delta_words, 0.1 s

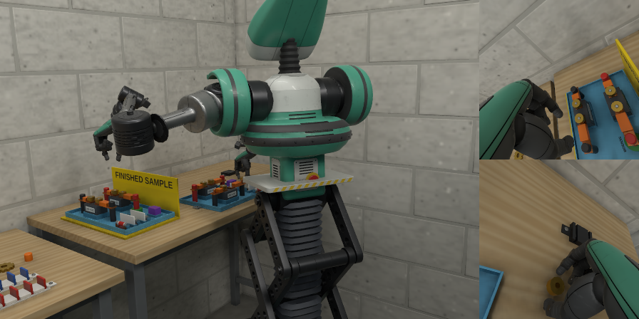R 0 487 1967, 0 100 0, -61 0 79, 24, tips 15 20 124, 15 74 126, 7 44 74, -10 40 66, -22 39 59. L -427 277 1448, 0 100 0, 92 0 -40, 17, tips 15 -24 124, 15 -69 125, 7 -44 74, -10 -40 66, -22 -39 59. Base. Camera 502, -1 20 98, 100 3 0

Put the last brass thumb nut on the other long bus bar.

R right 0 tipaway 0 close 4t500504500i500495500m500500500r500500500l501500499 L right 0 open 1t500500500i500500501m499500500r500500500l500500500
